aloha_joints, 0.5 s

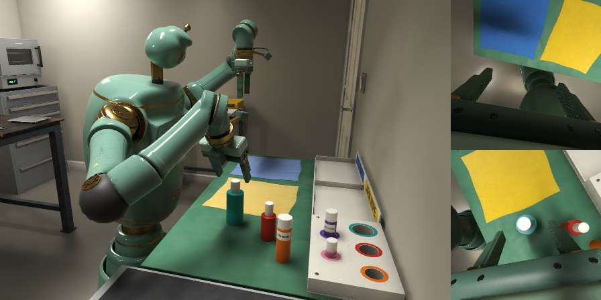R joints 69 62 -34 129 137 -112 25, 418 -210 1010, 13 46 -88, 96 -27 0, 75. L joints 144 52 -85 117 -103 142 -161, 348 221 1174, 0 0 -100, 0 -100 0, 110. Torso joints 242. Base. Camera 616 -1005 1316, -25 93 -28, 96 27 1
[2.513, 0.905, -1.478, 2.038, -1.797, 2.480, -2.816, 1.00, 1.196, 1.075, -0.588, 2.255, 2.392, -1.960, 0.434, 0.68, 0.242, 0.000, 0.000, 0.000]

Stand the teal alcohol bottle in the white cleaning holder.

[2.518, 0.903, -1.478, 2.035, -1.797, 2.484, -2.819, 1.00, 1.071, 1.019, -0.575, 2.283, 2.252, -1.928, 0.423, 0.68, 0.240, 0.000, 0.000, 0.000]
